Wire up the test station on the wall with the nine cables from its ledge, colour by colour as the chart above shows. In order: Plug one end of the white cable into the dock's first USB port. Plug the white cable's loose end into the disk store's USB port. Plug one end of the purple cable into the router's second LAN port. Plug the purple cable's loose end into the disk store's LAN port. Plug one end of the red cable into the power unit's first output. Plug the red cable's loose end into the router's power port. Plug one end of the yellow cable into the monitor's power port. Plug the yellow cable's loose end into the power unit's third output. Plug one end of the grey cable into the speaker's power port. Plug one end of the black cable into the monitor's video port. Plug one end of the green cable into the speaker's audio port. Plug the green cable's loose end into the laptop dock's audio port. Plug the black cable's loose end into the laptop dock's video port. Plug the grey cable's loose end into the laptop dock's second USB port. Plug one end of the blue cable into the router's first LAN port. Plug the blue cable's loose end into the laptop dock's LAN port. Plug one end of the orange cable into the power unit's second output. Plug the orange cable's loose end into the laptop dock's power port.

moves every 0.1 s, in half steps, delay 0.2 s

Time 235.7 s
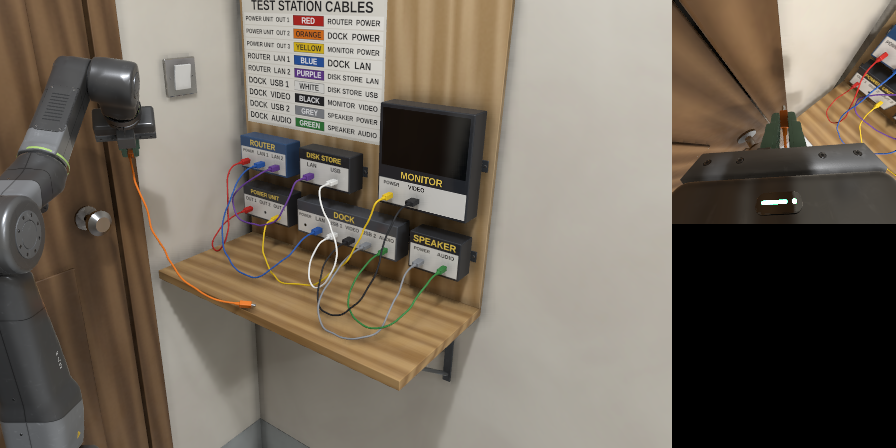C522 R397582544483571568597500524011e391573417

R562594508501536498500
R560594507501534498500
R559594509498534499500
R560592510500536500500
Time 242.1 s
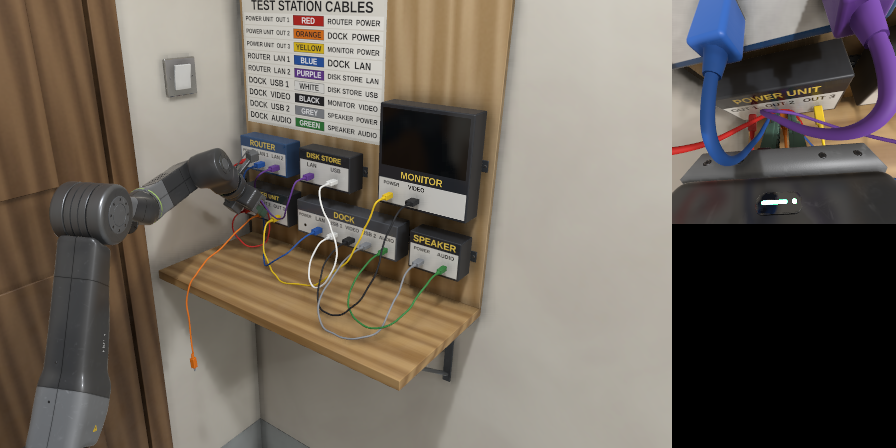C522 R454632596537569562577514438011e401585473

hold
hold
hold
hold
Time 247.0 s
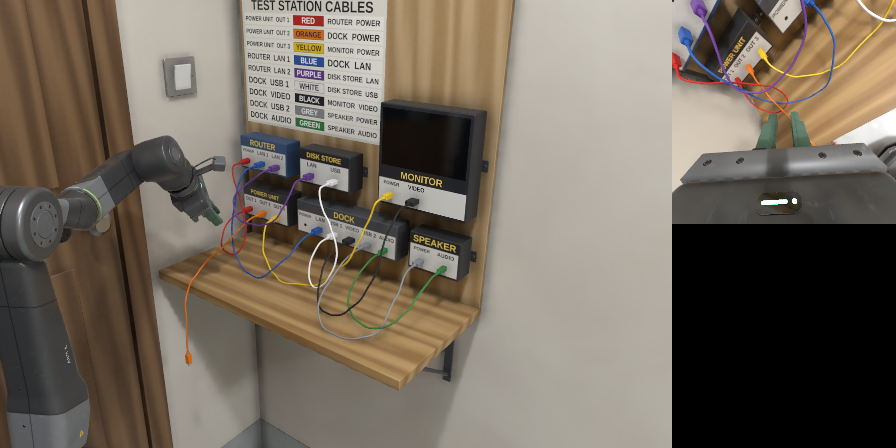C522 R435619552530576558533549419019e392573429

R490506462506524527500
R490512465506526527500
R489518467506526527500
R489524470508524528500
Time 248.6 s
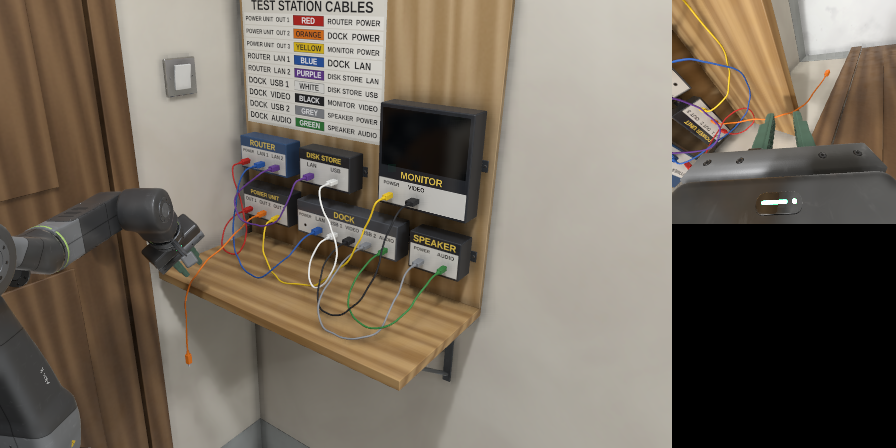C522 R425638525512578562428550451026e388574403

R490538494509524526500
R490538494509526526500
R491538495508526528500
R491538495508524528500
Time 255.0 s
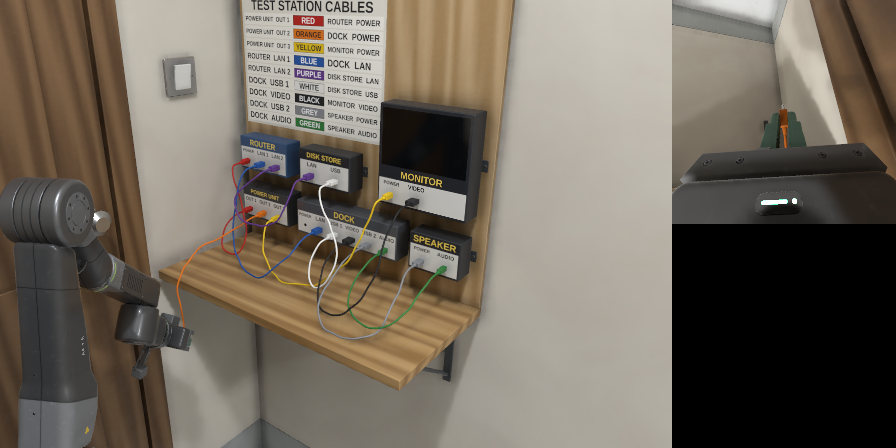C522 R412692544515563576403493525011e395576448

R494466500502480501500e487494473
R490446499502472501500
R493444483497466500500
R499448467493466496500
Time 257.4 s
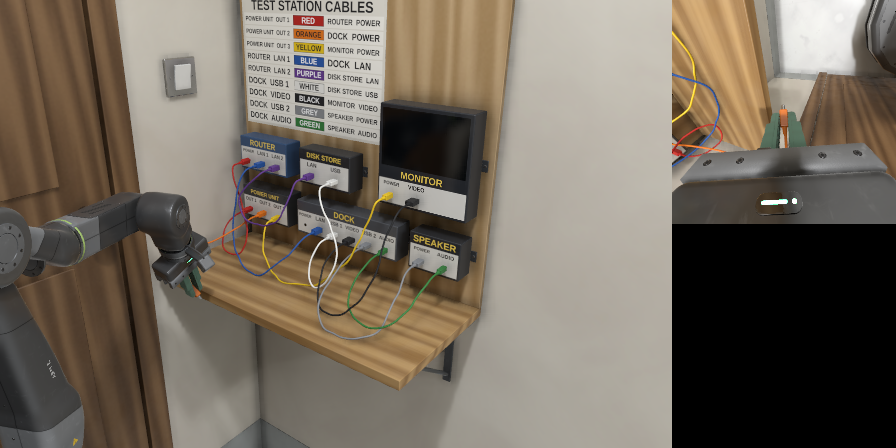C522 R427647521507590542447539425011e389573413

R516478506495472475500
R515480507495472475500
R515482507495474475500
R515482507495474475500
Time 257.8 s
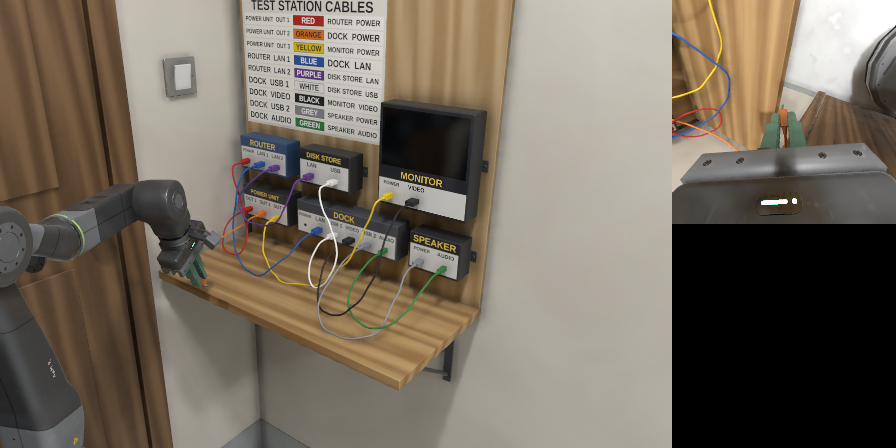C522 R430642522515590540472543414011e389573413

R516484509495472475500
R516484509495472475500
R518484507495474475500
R518484507494474473500
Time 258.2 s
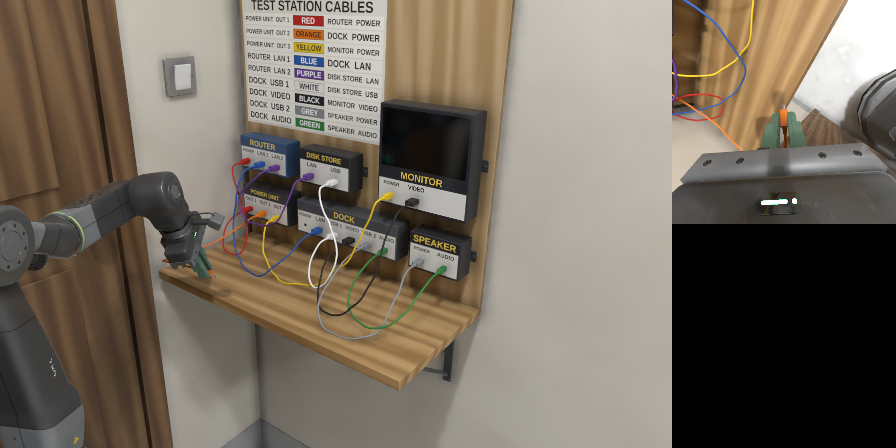C522 R434637524524588541502542409011e390573414

R516486509494474473500
R516486512495472475500
R519490514495472475500
R521492516495474475500
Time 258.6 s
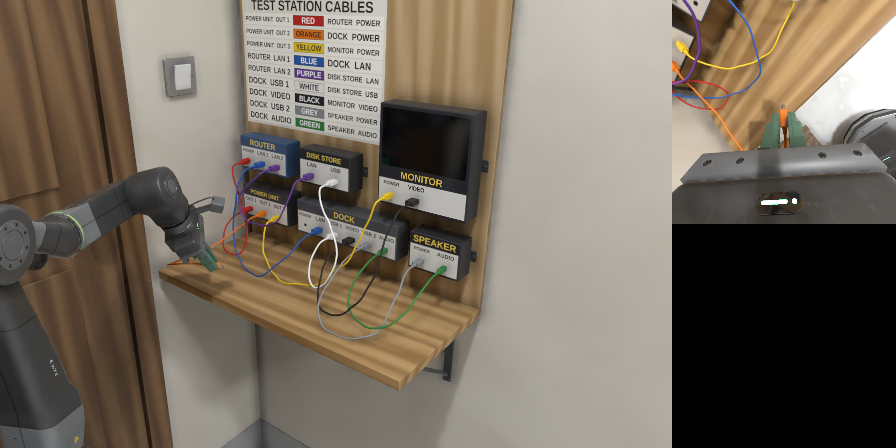C522 R437634526532585542524536410011e390573414

R521494518495474475500
R521494518495472475500
R524494518495472475500
R525494519497472473500
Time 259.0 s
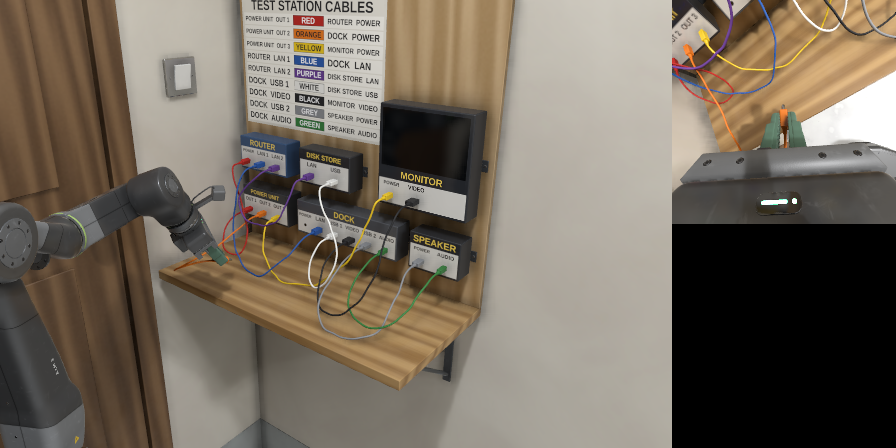C522 R442633529538580546548525416011e390573416

R530496529495474475500
R541498541495474475500
R553502554497478479500
R561502567498482485500
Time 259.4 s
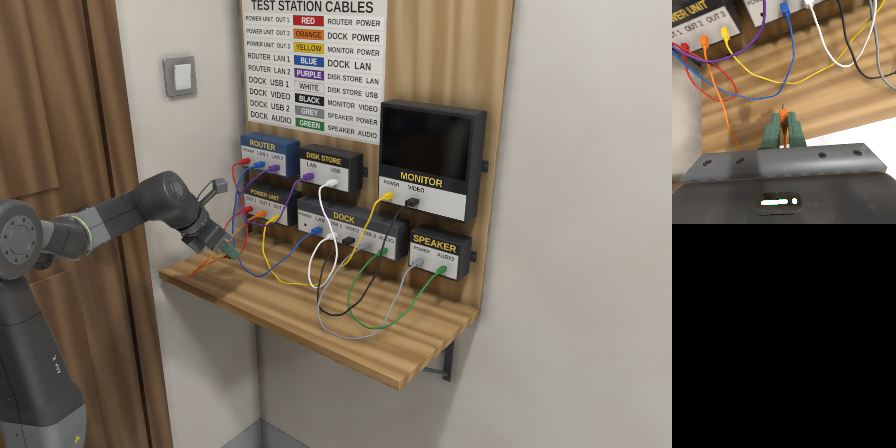C522 R447632534543574552568511428011e391573419

R565502575498490490500
R566502579500496494500
R562500578
R558498574
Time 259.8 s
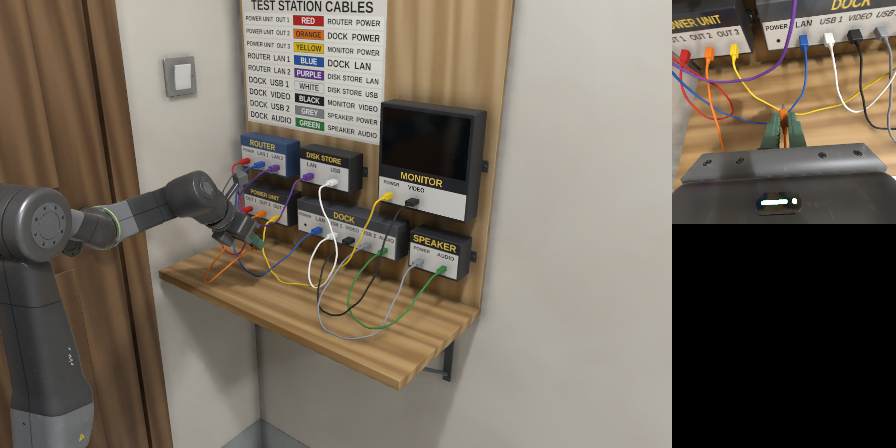C522 R462632550544570556578500438011e397574439

R550494565
R542494555
R530496539
R520498523
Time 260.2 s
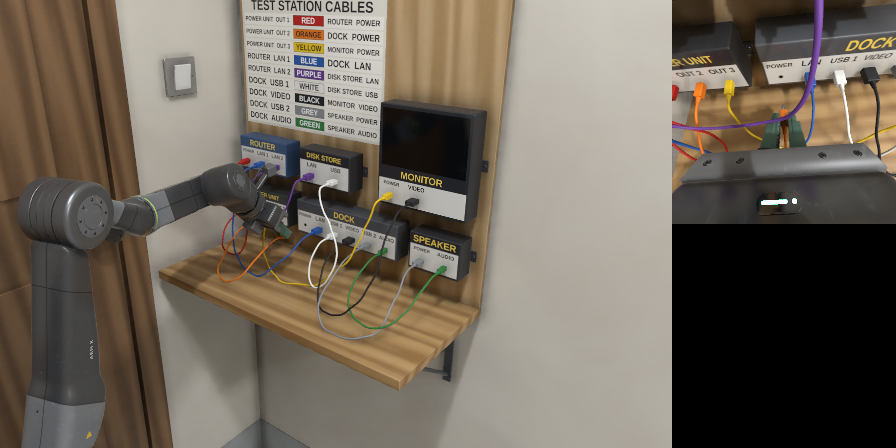C522 R474632565544570556578500438011e403578455

R509496511
hold
hold
hold
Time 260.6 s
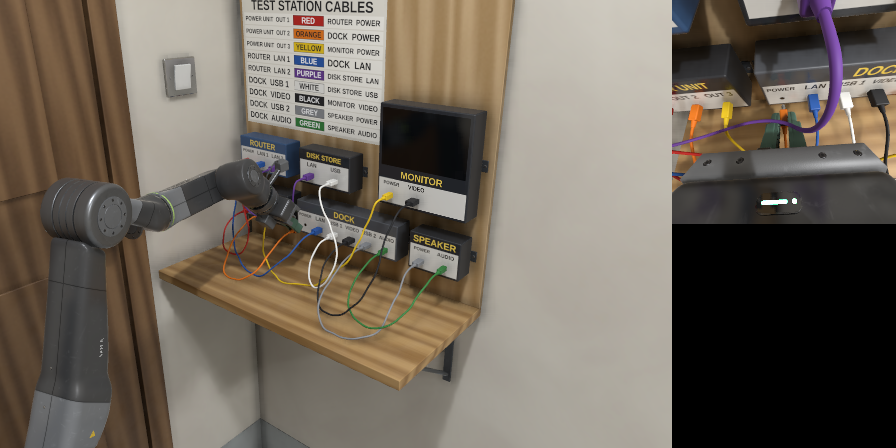C522 R478632570544570556578500438011e405580459

hold
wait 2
R501498498
R504498501
R505498504499500502500
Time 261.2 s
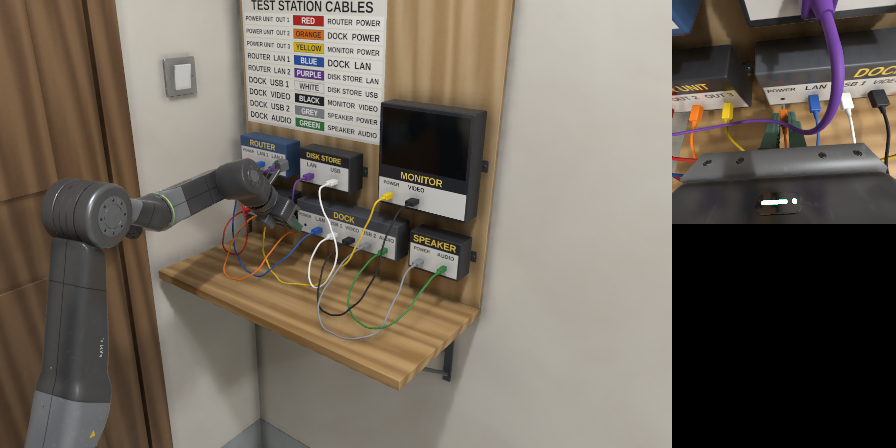C522 R478632570544570556578500438011e405580459

R505498507
R506498508
R508496507
R506496505
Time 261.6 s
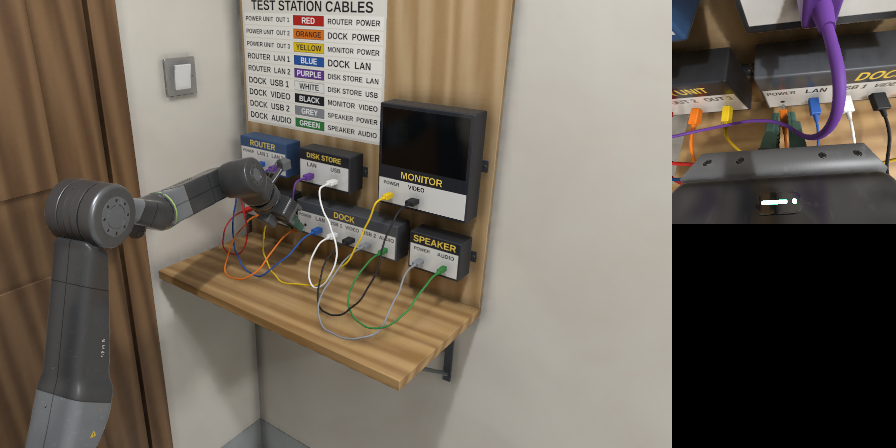C522 R479632572544571555578500438011e406581461

R509498508
R509498511
R511498512
R512498513
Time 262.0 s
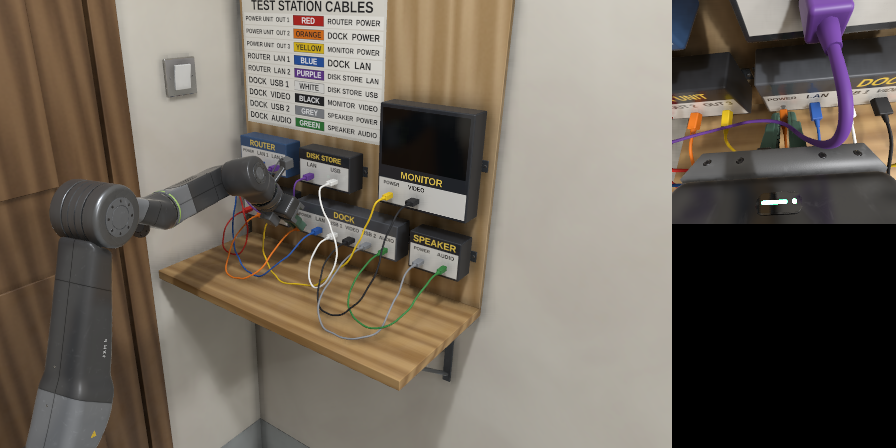C522 R480632573543571555579500438011e407582463

R514498515
R512498513
R501500498501500498500
hold
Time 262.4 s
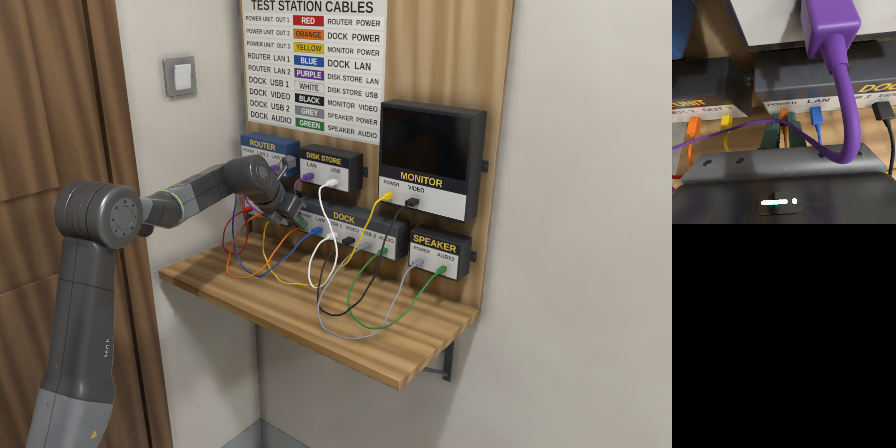C522 R481632574543572554578500438011e408582464

hold
hold
hold
hold
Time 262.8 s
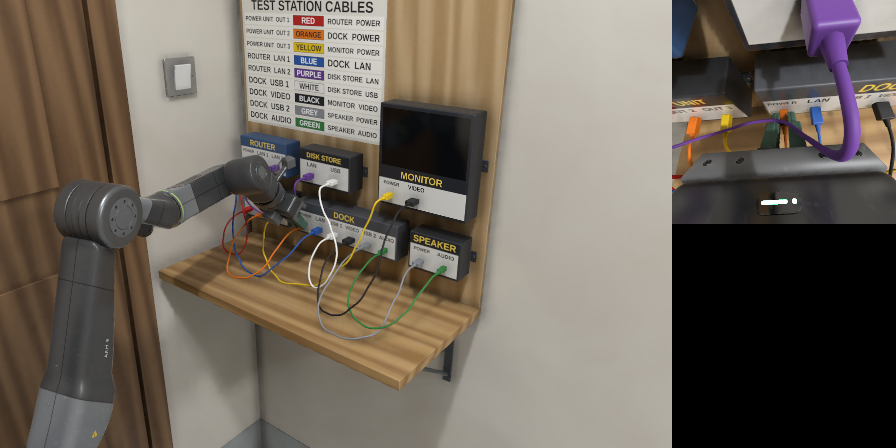C522 R481632574544571555579500438011e408582464

R500498497
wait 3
R500498497500500500510
R500498497500500500509
hold
hold
R498496496
R494488492
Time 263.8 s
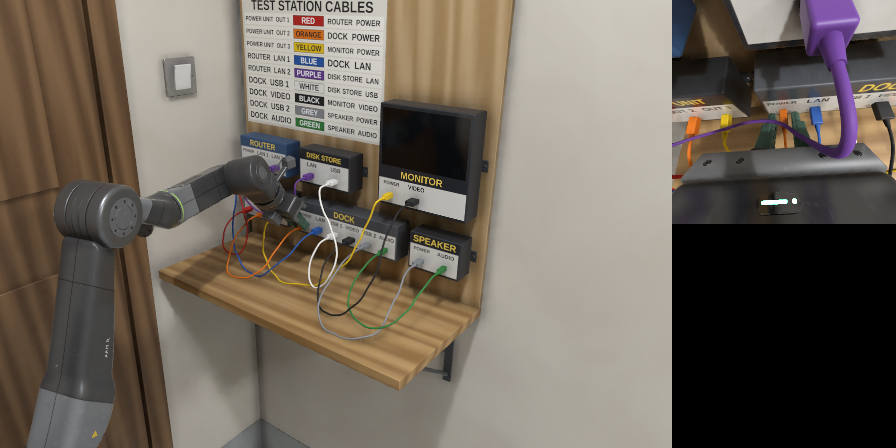C522 R481632574544571555579500438021e408582463

R486480480501500498500
R470472461
R456472443
R447480430
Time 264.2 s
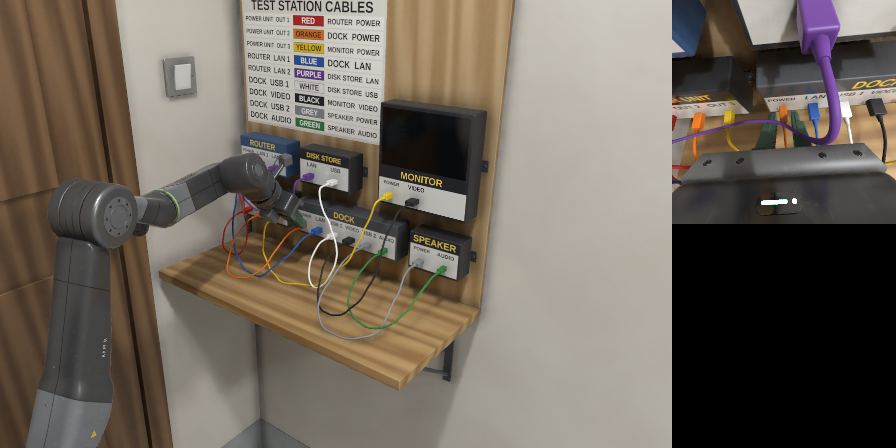C522 R478628570544571555578500438020e405580458

R442486423
R439486421
R439480421500500500540
R444468425
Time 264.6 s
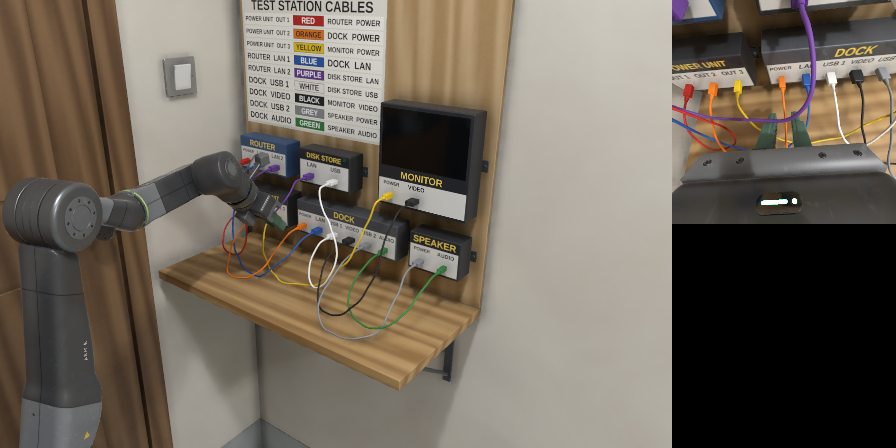C522 R465625554544570556579500438020e397574440

R450460433
R459462443
R469470457
R480480474
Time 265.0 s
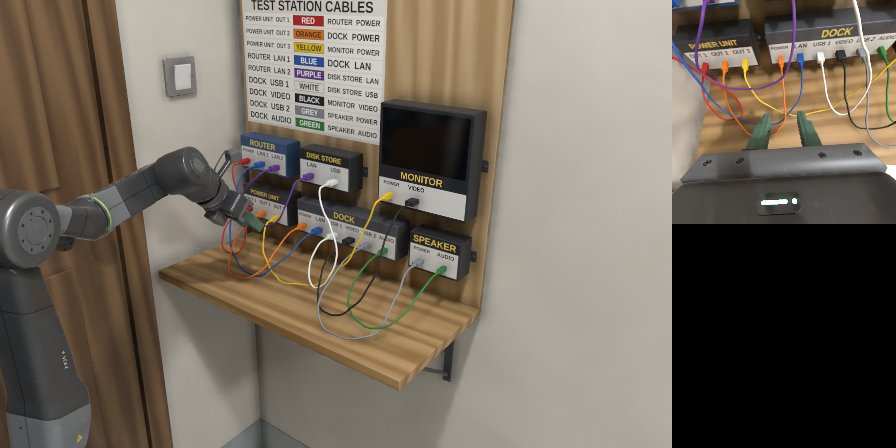C522 R455618541544570556579500438048e392573427

R489490488
R497496495
hold
hold
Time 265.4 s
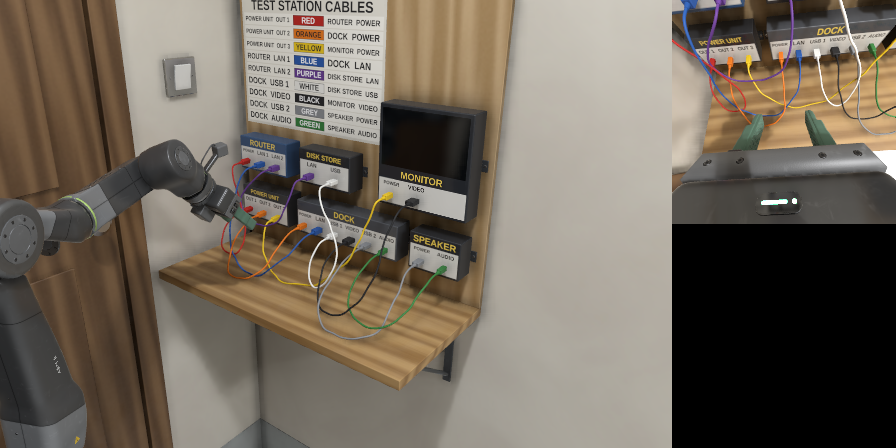C522 R451614536544570556579500438060e390573419

hold
hold
hold
R502498501
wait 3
